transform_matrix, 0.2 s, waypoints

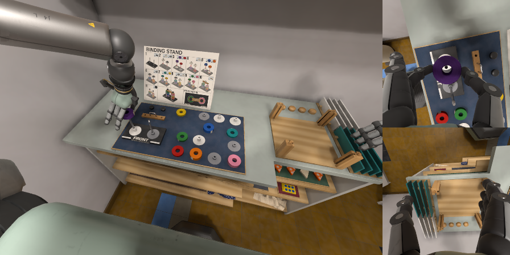R 472 -504 240, 0 0 -100, 0 100 0, 126, tips 0 -75 145, 23 74 147, 0 74 147, -23 74 147. L 517 378 156, 10 33 -94, 96 -28 0, 49, tips 0 36 145, 23 -85 142, 0 -31 146, -23 -78 145. Base. Head 12 50. Camera 130 15 595, 63 13 -77, 20 -98 0
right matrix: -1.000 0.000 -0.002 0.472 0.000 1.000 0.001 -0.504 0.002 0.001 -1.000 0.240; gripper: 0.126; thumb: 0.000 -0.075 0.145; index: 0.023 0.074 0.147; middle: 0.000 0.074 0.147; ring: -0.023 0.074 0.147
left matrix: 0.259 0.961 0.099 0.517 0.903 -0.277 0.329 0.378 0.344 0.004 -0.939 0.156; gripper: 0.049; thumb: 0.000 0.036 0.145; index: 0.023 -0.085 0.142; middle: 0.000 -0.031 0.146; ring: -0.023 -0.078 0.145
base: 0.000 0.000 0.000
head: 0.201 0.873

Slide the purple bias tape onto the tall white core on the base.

right matrix: -1.000 -0.001 -0.001 0.472 -0.001 1.000 0.001 -0.504 0.001 0.001 -1.000 0.240
left matrix: 0.259 0.961 0.099 0.515 0.903 -0.277 0.329 0.379 0.343 0.004 -0.939 0.134; gripper: 0.035; thumb: 0.000 0.025 0.143; index: 0.023 -0.089 0.140; middle: 0.000 -0.014 0.142; ring: -0.023 -0.077 0.145
head: 0.199 0.873
